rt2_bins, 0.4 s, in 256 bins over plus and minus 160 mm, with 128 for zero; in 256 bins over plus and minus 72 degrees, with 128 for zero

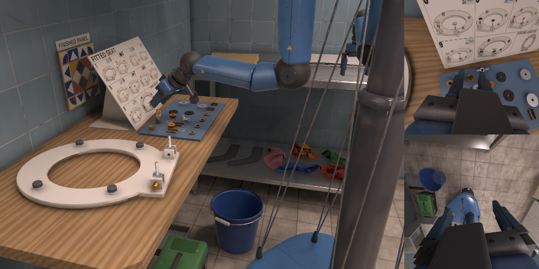R 270 -442 112, 0 0 -100, -57 -82 0, 94. L 487 403 97, 67 23 -71, 33 -95 0, 34. Base. Camera -577 928 509, 75 -50 -42, -56 -83 -2

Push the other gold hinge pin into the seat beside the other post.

0 128 128 128 128 128 128 0 132 129 117 128 128 128 162 128 128 128
